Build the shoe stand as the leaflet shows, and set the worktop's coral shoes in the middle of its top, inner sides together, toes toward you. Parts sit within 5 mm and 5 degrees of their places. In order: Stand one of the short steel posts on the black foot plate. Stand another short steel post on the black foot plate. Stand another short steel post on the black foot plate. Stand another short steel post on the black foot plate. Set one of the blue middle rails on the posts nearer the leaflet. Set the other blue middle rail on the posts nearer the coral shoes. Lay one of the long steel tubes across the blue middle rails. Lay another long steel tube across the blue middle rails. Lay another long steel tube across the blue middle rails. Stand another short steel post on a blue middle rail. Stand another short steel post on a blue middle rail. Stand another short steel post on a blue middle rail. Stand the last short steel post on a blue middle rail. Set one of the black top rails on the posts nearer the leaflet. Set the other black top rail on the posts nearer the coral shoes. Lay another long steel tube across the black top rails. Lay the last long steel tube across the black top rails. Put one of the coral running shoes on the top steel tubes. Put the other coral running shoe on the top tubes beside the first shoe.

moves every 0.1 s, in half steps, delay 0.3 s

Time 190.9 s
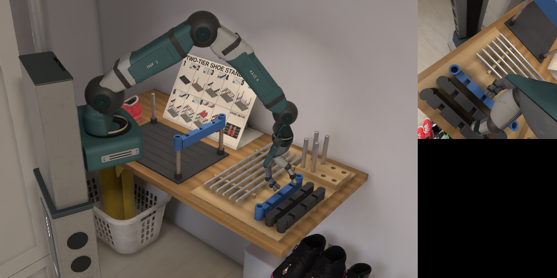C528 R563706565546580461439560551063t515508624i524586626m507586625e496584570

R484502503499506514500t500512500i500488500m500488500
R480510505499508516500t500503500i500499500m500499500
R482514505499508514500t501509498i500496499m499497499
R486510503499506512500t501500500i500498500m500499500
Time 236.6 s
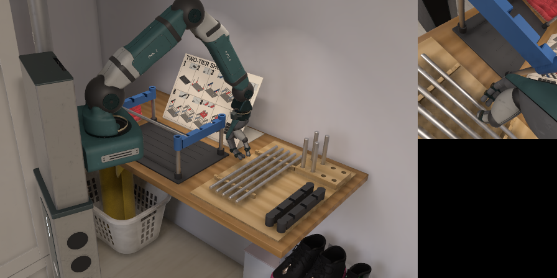C528 R534711618545580460440560553019t515530624i523563625m506564626e485580600

R509528490
R509522490
R506512494
hold
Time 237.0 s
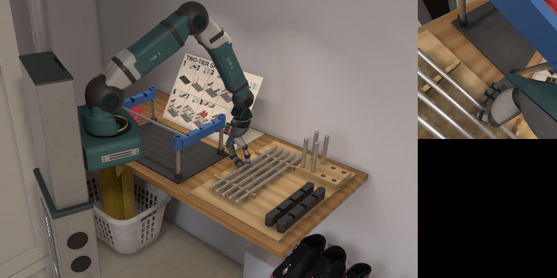C528 R535718617545580460440560553019t515530624i523563625m506564626e488585602

hold
Rt500504500i500496500m500496500
hold
Rm500496500
Rt500503500i500496500m500495500
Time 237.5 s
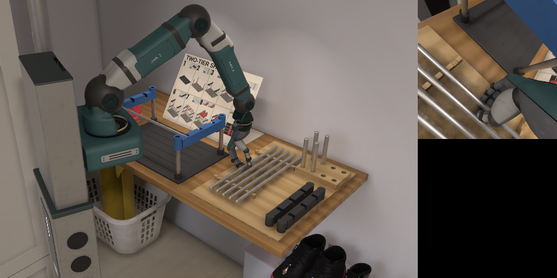C528 R536720616545580460440560553018t515530624i523563625m506562625e490587601

Rt500503500m500501500
Rt500499500i500496500
Rt500503499i500499499m500497498
Rt501507498i499498499m500494498
R500498500t501512497i499496498m500493498
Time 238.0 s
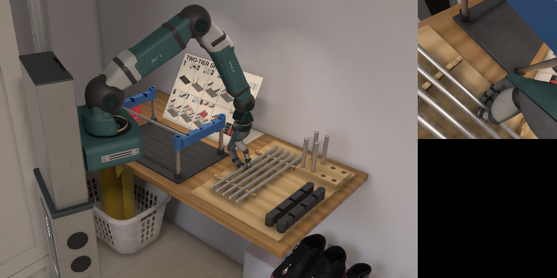C528 R536720616545580460440560553010t515534624i524558625m506558626e490587601

R500484500
R500466500i499495498
R500446500
R500430500
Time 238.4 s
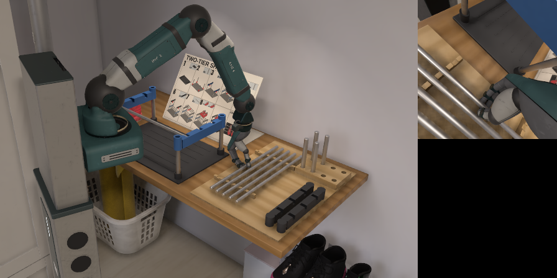C528 R536720616545580460440560553008t515535624i523558625m507558625e490587601

R500416500
R500406500
R498402500
R494402502500504500500
